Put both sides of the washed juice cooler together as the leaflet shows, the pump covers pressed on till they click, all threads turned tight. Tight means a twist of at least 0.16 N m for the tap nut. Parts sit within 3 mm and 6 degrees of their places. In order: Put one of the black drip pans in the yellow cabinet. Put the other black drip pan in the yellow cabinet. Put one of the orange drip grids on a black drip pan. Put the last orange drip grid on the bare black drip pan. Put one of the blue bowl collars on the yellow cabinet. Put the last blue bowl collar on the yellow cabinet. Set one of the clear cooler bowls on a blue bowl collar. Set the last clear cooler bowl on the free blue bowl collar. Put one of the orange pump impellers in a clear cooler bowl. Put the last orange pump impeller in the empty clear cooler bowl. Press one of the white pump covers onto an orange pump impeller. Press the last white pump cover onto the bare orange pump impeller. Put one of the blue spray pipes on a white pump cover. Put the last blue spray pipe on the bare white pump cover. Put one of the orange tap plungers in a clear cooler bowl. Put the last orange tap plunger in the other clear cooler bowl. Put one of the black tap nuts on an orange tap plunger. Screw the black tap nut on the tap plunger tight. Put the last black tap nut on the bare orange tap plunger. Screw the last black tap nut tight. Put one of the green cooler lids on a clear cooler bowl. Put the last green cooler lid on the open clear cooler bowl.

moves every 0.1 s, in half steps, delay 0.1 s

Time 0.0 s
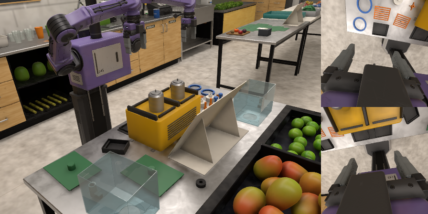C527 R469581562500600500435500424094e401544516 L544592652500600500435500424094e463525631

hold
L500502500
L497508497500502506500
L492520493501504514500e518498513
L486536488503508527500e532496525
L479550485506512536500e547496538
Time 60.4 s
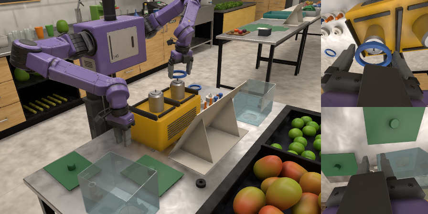C527 R458643455500600501581500442030e382557471 L520612552491598519410500455091e542529618

hold
hold
L500514500
L500528500
L500538500
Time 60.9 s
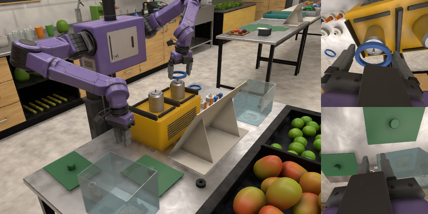C527 R458643455500600501581500442030e382557471 L520614552491598519410500455091e542530618

L500540500
L500540500
L499542502e509522489
L502550501e512528486
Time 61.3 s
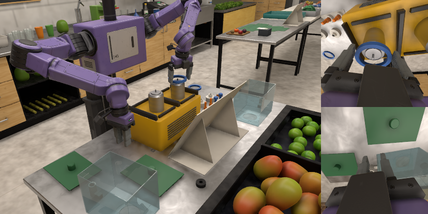C527 R458643455500600501581500442030e382557471 L520620552491598519410500456091e543533616

L502564501e514534483
L502576501e512540476
L500584500e512542476
L500578500e510540477
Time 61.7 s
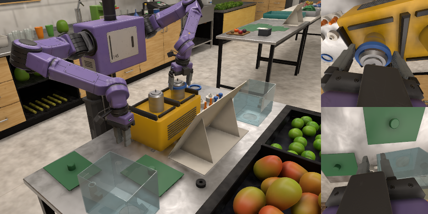C527 R458643455500600501581500442030e382557471 L520630552491598519410500455091e545538613

L500566500e507534480
L499550502e506526487
L499536502
L499522502
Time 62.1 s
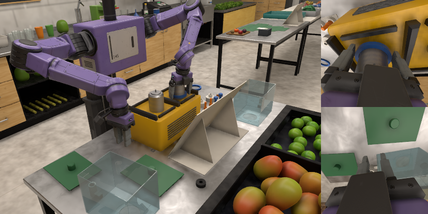C527 R458643455500600501581500442030e382557471 L520640552491598519410500456091e546543610

hold
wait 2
L500500500
hold
hold
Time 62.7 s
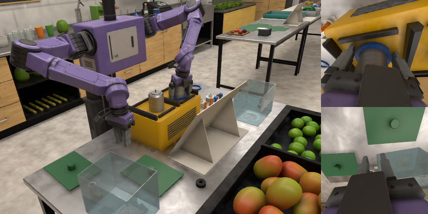C527 R458643455500600501581500442030e382557471 L520641552491598518410500455091e546543610

hold
L500500500500500500500
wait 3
L500500500500500500510
hold
hold
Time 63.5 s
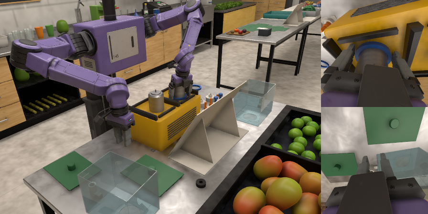C527 R458643455500600501581500442030e382557471 L520641551491598518410500455094e546543610

L500490500
L500474503
L500444503
L499412502e489456525
L500390500e485446532
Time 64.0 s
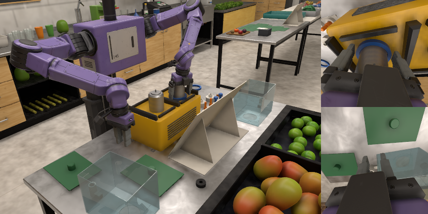C527 R458643455500600501581500442030e382557471 L520637552491598518410500456094e545539612

L500378500e483444535
L501388508e483448538
L503404521e486458544
L510428546e493470563
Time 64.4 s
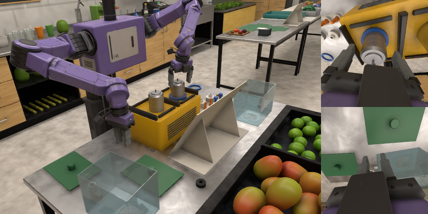C527 R458643455500600501581500442030e382557471 L520619552491598518411500455094e543531618

L520450575e501482585
L529474604e505496610
L538498625e510514630
L541522636e509534640
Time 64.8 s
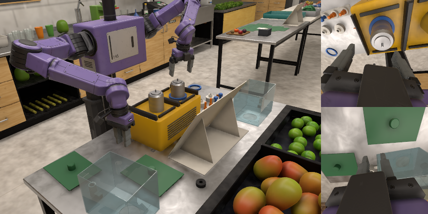C527 R458643455500600501581500442030e382557471 L524611563491598518411500455094e544529634

L543538640503500500500e505552644
L544548639e498570646
L543554637
L543558637
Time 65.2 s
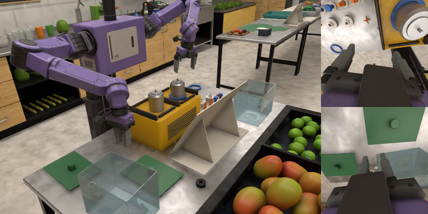C527 R458643455500600501581500442030e382557471 L531616585491598518411500455094e544539657

L543560637503496500500
L540562635502492501500
L536564629502486501500e412716636
L536566626500480500500e385724609
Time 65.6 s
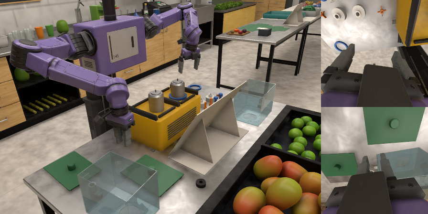C527 R458643455500600501581500442030e382557471 L539625606490598517412500453094e536563682

L538566628501476498500e364694584
L541568636504472498500e356648563
L540568640506470500500e362604547
L540568640506470500500e372574535
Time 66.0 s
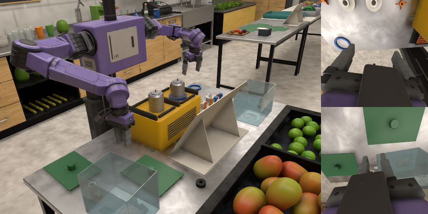C527 R458643455500600501581500442030e382557471 L545635624488598515418498443094e516591694

L539570639506470500500e386552525
L540572637506470500500e403536517
L538576636504470498500e420520513
L537580632503472500500e438510510
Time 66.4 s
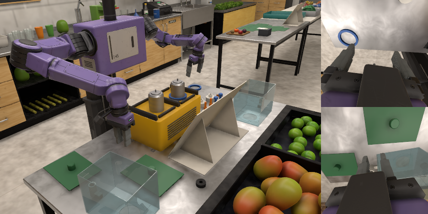C527 R458643455500600501581500442030e382557471 L552646645485598514428499430094e499598697

L538584631503474500500e454510505
L536584618503476500500e467510501
L532584604503482500500e482506500
L524576579501488498500e491508498
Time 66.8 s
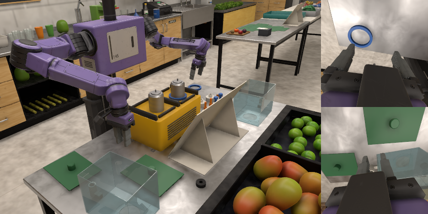C527 R458643455500600501581500442030e382557471 L558658664483598512439499421094e494600698

L517566557e498504499
L511548533
hold
hold
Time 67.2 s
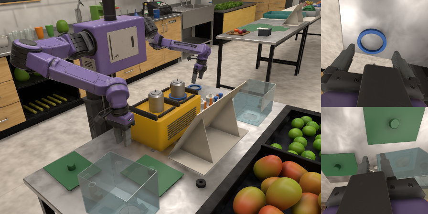C527 R458643455500600501581500442030e382557471 L561668672482598511442499418094e494600698

L500504503
hold
hold
hold
L508510497
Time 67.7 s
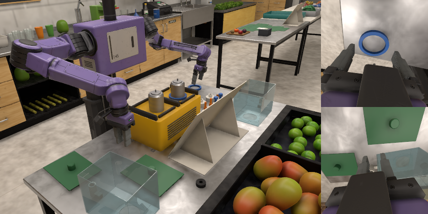C527 R458643455500600501581500442030e382557471 L561669673483598512442500418094e494600697

L515522492
L518538492501498498500
L515550492
L508552497
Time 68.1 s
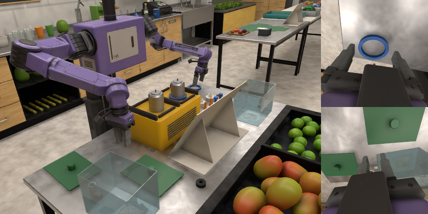C527 R458643455500600501581500442030e382557471 L563674672483598512443500418094e497601696

L504546498e508518488
L499536502500500500500e501516490
L493528505
L488518508
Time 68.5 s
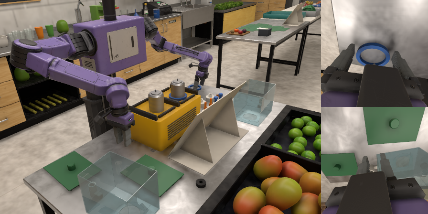C527 R458643455500600501581500442030e382557471 L563680672483598512443500418094e498604695

L484510510e488492508
L487504510
hold
hold
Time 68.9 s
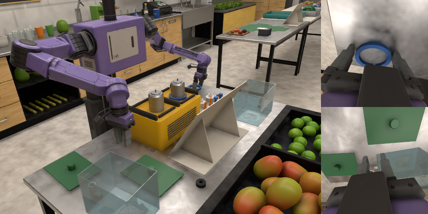C527 R458643455500600501581500442030e382557471 L561682673483598512443500418094e496603696

hold
hold
L499500502500500500460
L497500500500500500460
L500500500500500500460
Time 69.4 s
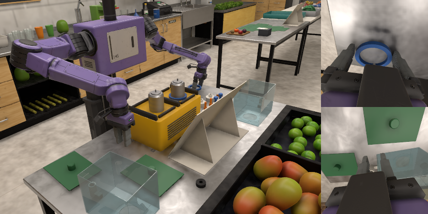C527 R458643455500600501581500442030e382557471 L561682673483598512443500418091e496603696

L500500500500500500490
L500492497500500500490
L498474496500500500490
L494452482e496482510
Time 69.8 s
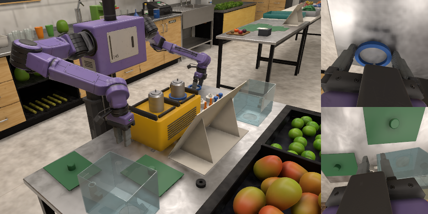C527 R458643455500600501581500442030e382557471 L561681673483598512443500418091e496602696

L487428463e498474514
L478414436e503468515
L469406413e514462515
L463406396e526458512
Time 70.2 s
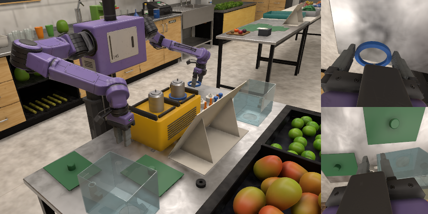C527 R458643455500600501581500442030e382557471 L558669665484598512443501418091e495598699

L459410385500498503500e539454510
L456414383e551454505
L454416379e560454501
L451418379499498502500
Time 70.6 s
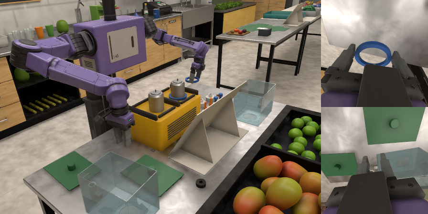C527 R458643455500600500581500442030e382557471 L552655648483598512444501417091e502591700

L451418376499496502500
L448422376
L450422375
L448424373499498502500
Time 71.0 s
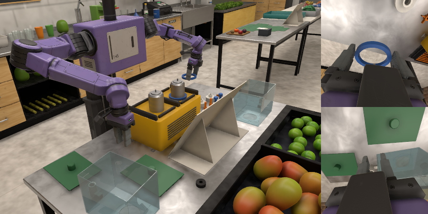C527 R458643455500600500581500442030e382557471 L544642629483598512445501417091e515582697

L447424375499498502500
L445426374499496502500
L445426374
L445428374500496500500
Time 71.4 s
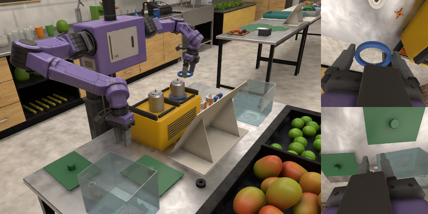C527 R458643455500600500581500442030e382557471 L536631609483598512446501416091e533570686

L445430374
L444430372499496502500
L442432371
L441434370499496502500
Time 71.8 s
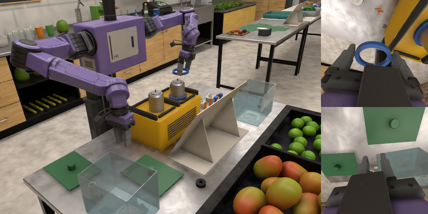C527 R458643455500600500581500442030e382557471 L527620590483598512447501415091e546554666

L439438368
L438442367497496500500e513422353
L436446366e502436354
L436452363497496500500e494448354
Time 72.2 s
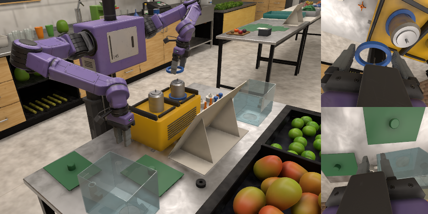C527 R458643455500600500581500442030e382557471 L518611570483598512449502414091e549540643

L436460363e484458354
L436468360499496502500e474468353
L434476359e465478356
L433486357e457488357
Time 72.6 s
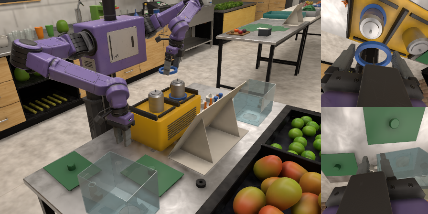C527 R458643455500600500581500442030e382557471 L508606549483598512450502413091e545534620

L431496359e450500362
L436510369497498500500e448512371
L445526384e452524387
L459538409
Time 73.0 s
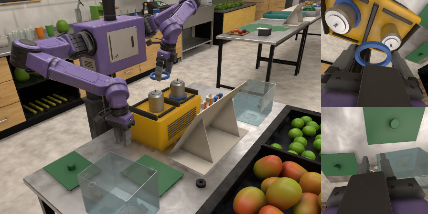C527 R458643455500600501581500442030e382557471 L497606529482598512451502413091e537535599

L473544440
L486538467
L495524485
L500512494497500500500
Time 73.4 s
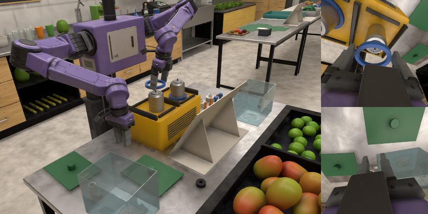C527 R458643455500600501581500442030e382557471 L494612521482598511451501413091e533539591

L500504497
hold
hold
hold
L500514500
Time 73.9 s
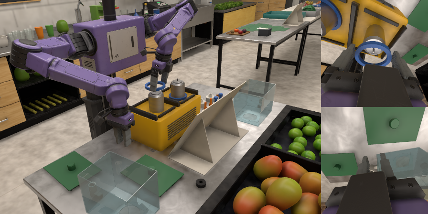C527 R458643455500600501581500442030e382557471 L494613521482598511451500413091e534539591

L500526500
L500538500
L500540500e505522494
L500540500e505524494
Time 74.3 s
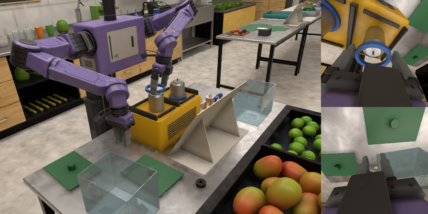C527 R458643455500600501581500442030e382557471 L494618521482598511451500413091e534541590

L500542500e505524494
L500550500e505528491
L500562500
L500576500
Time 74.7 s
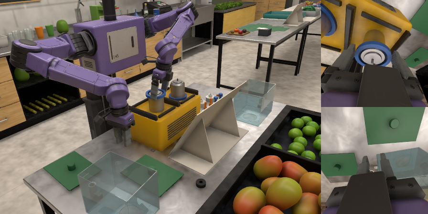C527 R458643455500600501581500442030e382557471 L494625521482598511451500413091e534545589

L500584500
L500578500e502542486
L502564501e502538489
L500548503
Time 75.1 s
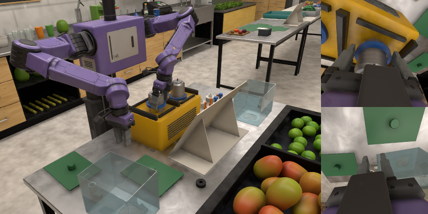C527 R458643455500600501581500442030e382557471 L494637521482598511451501413091e534551586

L500534503
L499522502
hold
hold
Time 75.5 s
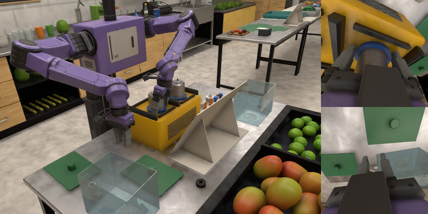C527 R458643455500600501581500442030e382557471 L494641521482598510451500413091e535554586

hold
L500500500
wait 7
L500500500500500500510
hold
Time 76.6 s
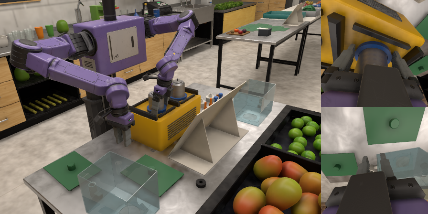C527 R458643455500600501581500442030e382557471 L494641521482598511451500413091e535554586

hold
L500490500
L500474500
L500444500
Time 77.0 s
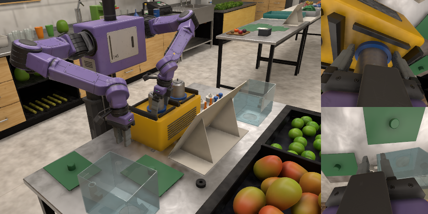C527 R458643455500600501581500442030e382557471 L494640521482598511451500413094e534553586

L500412500e500452518
L499390502e499444523
L499378502e496442523
L506388505e496446526
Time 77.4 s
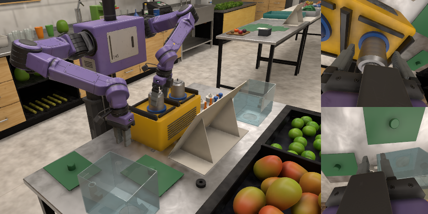C527 R458643455500600501581500442030e382557471 L494625521482598510451500413094e534545589

L515404510500502500500e499454526
L539424523500506500500e511464539
L566440536498514499500e525476553
L595456553500524497500e539490568
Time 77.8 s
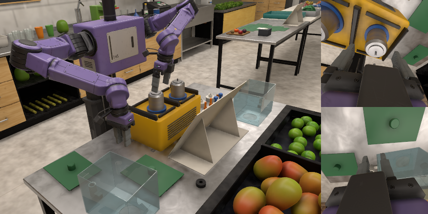C527 R458643455500600501581500442030e382557471 L498612523483598510449500414094e536538595

L618470565498538496500e547502577
L633484572497550495500e550514586
L640496576497562495500e549524587
L642506577495568493500e546534587
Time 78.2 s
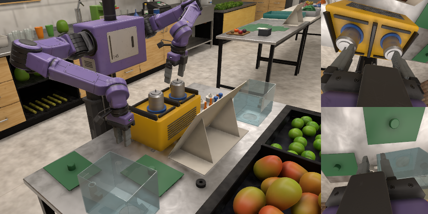C527 R458643455500600501581500442030e382557471 L518608533487599511430499428094e544540608

L643512579495572493500e542540589
L642516577494572495500e538544591
L643518579494572495500e532548588
L643520576494572495500e526552589
